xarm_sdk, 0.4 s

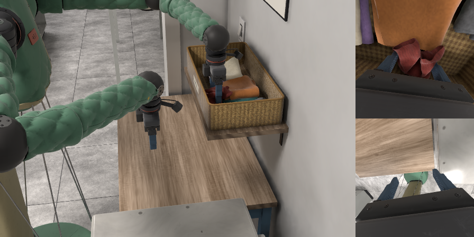R 534 -353 1092, 0 25 -97, 0 -97 -25, 90. L 777 -191 1133, 0 0 -100, 1 -100 0, 82. Base. Camera 495 -1550 1871, 9 85 -52, 99 -12 -3
right.set_servo_cartesian([533.7, -353.1, 1091.8, -165.6, 0.1, 0.3])
right.set_gripper_position(693)
left.set_servo_cartesian([776.7, -190.7, 1133.2, -180.0, 0.0, 0.7])
left.set_gripper_position(634)
base.move(0.0, 0.0, 0.0)

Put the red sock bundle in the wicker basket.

right.set_servo_cartesian([533.5, -353.2, 1091.9, -165.7, 0.1, 0.3])
left.set_servo_cartesian([774.4, -191.4, 1133.8, -179.9, -0.1, 0.7])
left.set_gripper_position(479)
